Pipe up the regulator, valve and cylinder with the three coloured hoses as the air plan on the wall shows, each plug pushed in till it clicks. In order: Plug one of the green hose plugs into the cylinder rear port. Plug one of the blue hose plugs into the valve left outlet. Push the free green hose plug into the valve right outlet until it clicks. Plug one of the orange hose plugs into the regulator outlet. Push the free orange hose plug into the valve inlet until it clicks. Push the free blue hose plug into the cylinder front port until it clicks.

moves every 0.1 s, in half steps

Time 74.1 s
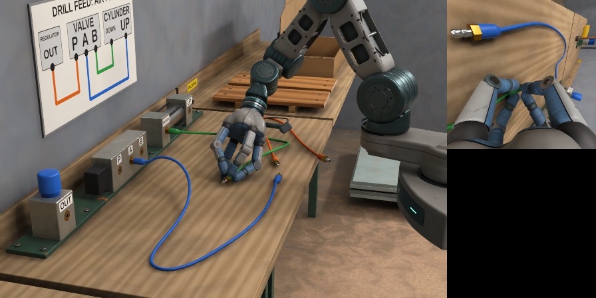C520 R501636588466565432416446490009t500482655i510500651m500509651r481500656e563541625

R500502500t500512493i488500492m500487492r520500488
Ri491500495m500490495
hold
Rt500511495m500490494
R500502500
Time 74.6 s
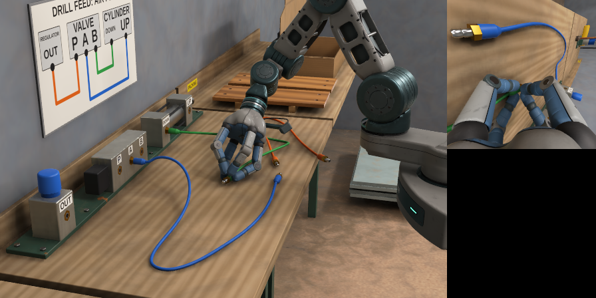C520 R501637588466565432416446490009t500482655i510500652m500509652r481500656e562541625

hold
Rt500512493i488500492m500488492r522500486
R500504502t500516491i483500488m500483488r527500482
Rt500519489i479500485m500479485r531500479
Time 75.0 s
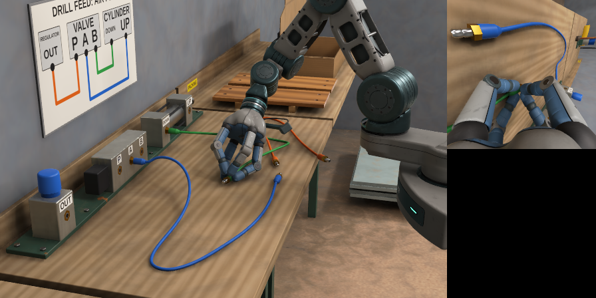C520 R501637588466565432416446490008t500482655i509500651m500509651r481500655e562541625

R500504500t500521487i475500481m500475481r535500474
Rt500524484i472500477m500472476r539500469
R500504500t500526482i469500473m500469472r542500465
Rt500526483
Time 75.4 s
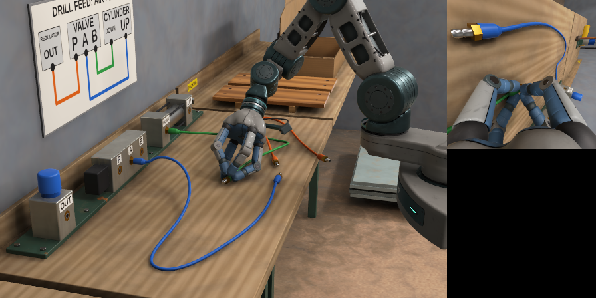C520 R501637588466565432416446490006t500483654i509500651m500508651r482500655e562541625

hold
Rt500525484
Rt500523486i492500497m500492497
Ri514500504m500513504
Ri518500507m500518507
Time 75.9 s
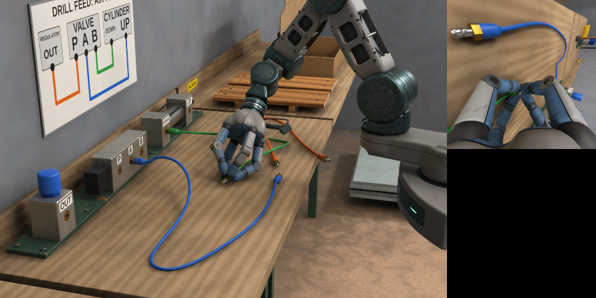C520 R501637588466565432416446490012t500483654i515500653m500514653r482500655e562541625

Ri520500508m500520508
Rt500524486i521500506m500521506
Ri521500505m500521505
Ri522500504m500522504
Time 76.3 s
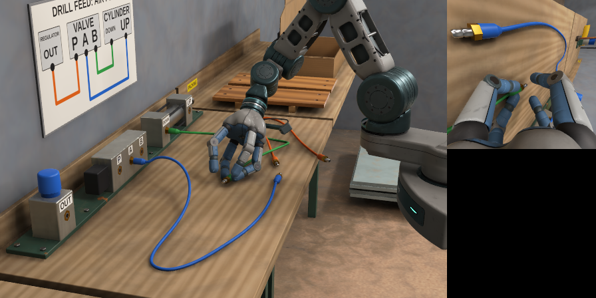C520 R501637588466565432416446490037t500483654i540500661m500540662r482500655e562541625

Ri522500502m500522502
Ri522500501m500522501
Ri522500499m500522499
Ri522500498m500522498
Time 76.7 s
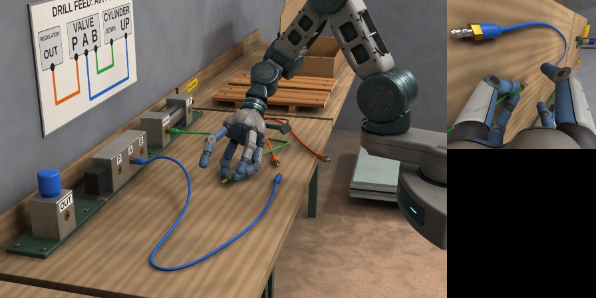C520 R501637588466565432416446490064t500483654i567500663m500566663r482500655e562541625

Ri522500496m500522496
hold
hold
R500498500
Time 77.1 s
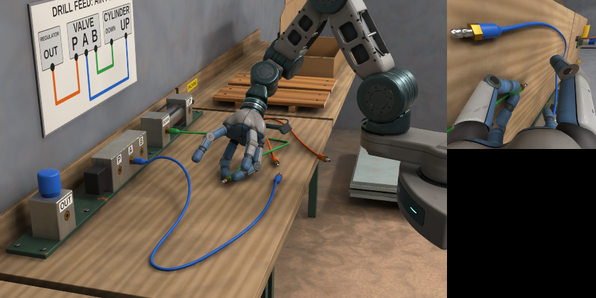C520 R501637588466565432416446490082t500483654i585500659m500584659r482500655e562541625

R500488502500502500500
R496472502500508500500
R492458501500516500500
R482450503502532498500
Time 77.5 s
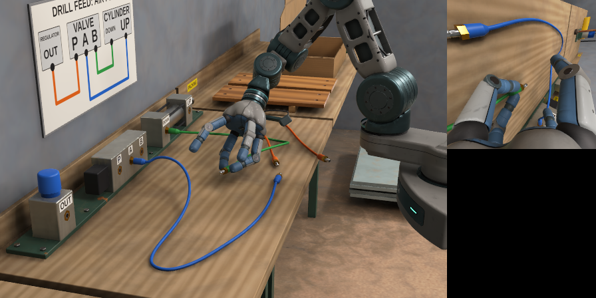C520 R500632589462566435416446495082t500483654i585500659m500585659r482500655e566538622

R474448506502548498500
R463452510502556498500
R455464513502556496500
R445474514502556496500
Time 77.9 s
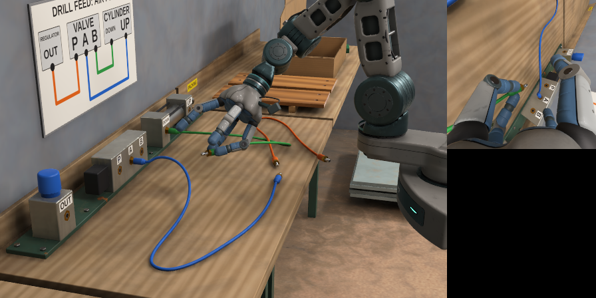C520 R491621592440568458420449530082t500483654i585500659m500585659r482500655e578532608

R443482514502556496500
R441490514502556496500
R439498516502556496500
R439506516502558496500
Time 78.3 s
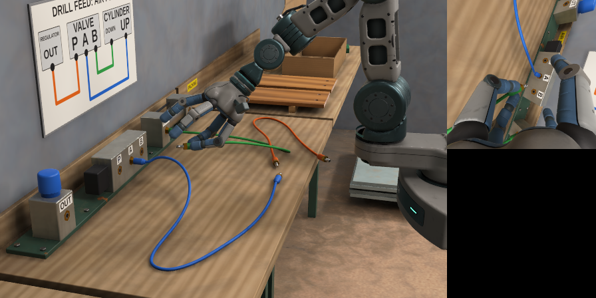C520 R478620596430570485437451560082t500483654i585500659m500585659r482500655e579531594

R439512514502558496500
R443516512502556496500
R451520511502554496500
R461520509502542498500
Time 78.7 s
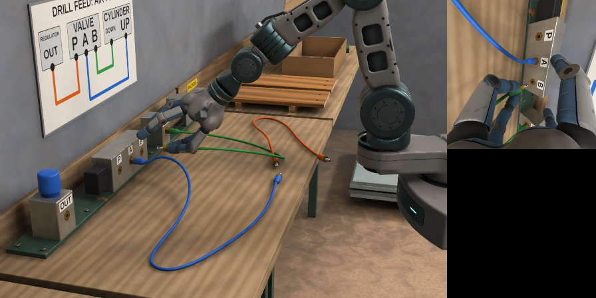C520 R466623599432572513464452580082t500483654i585500659m500585659r482500655e569532583

R472520506502528498500
R482516507
R488510503
hold
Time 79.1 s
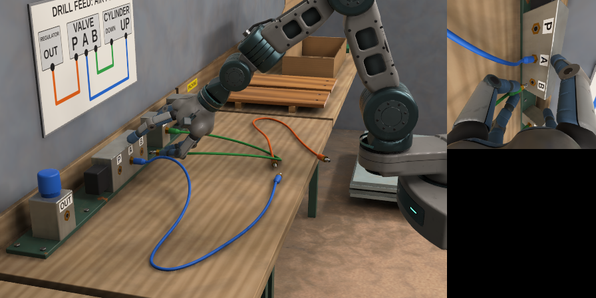C520 R463626601434573519471452582082t500483654i585500659m500585659r482500655e562535579

hold
hold
R498500500
R494500502500502500500
R490500503
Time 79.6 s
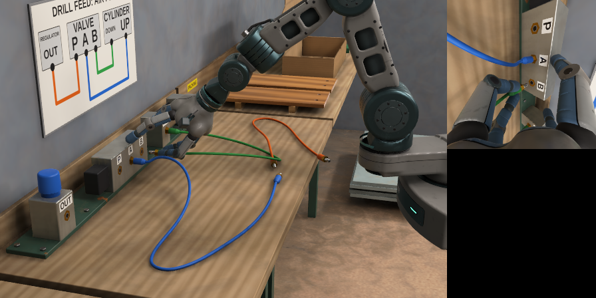C520 R462626601434573520471451583082t500483654i585500659m500585659r482500655e562535579

R488500503
R490500503
R490500503
R490500503
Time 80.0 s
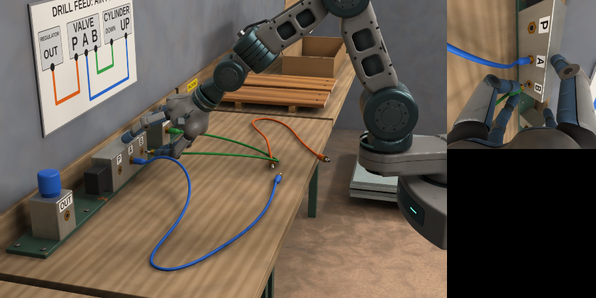C520 R459626601434573520471451583082t500483654i585500659m500585659r482500655e560536580

R490500503
R490500505
R494502506
R496504506
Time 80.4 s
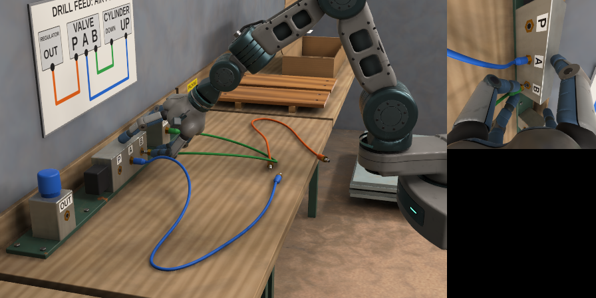C520 R458626602434573520471451582082t500483654i585500659m500585659r482500655e558536580

R496502506
R496502506
R494502504
R492500501
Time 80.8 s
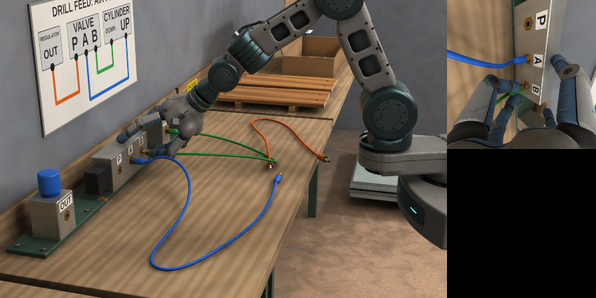C520 R457627603434572520471451582082t500483654i585500659m500585659r482500655e557537581

R490500501
hold
R494500502
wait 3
R490500503
